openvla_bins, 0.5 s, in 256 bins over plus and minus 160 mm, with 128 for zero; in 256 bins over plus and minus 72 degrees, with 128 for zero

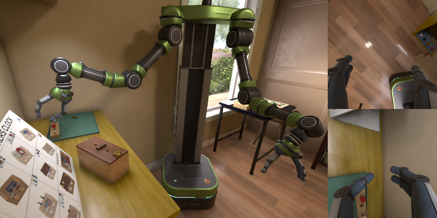R -528 32 696, -49 85 -18, -56 -47 -68, 37, tips 0 -28 146, 12 26 147, -12 27 147. L 532 288 694, -8 99 12, -97 -11 21, 126, tips 0 75 145, 12 -74 147, -12 -74 147. Base. Camera 1258, 3 -94 -34

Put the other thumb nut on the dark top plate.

90 109 221 166 93 131 75 128 128 128 128 128 128 128 128 128 128 128 128 128 128 128 255 128 128 128 128 128 128 128 128 128 128 128 128
